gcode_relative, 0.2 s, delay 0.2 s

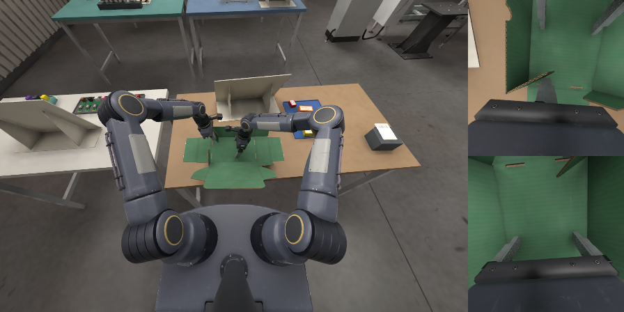R 527 -14 17, 0 26 -96, 100 1 0, 108. L 568 115 56, 1 -26 -97, -100 -2 0, 0. Base. Head 0 60. Camera 39 1 775, 50 0 -87, 0 -100 0

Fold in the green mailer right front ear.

T1 G91 G1 X0.0 Y0.0 Z0.0 A0.0 B0.0 C0.0 S108.1
T2 G91 G1 X16.2 Y-10.4 Z-7.2
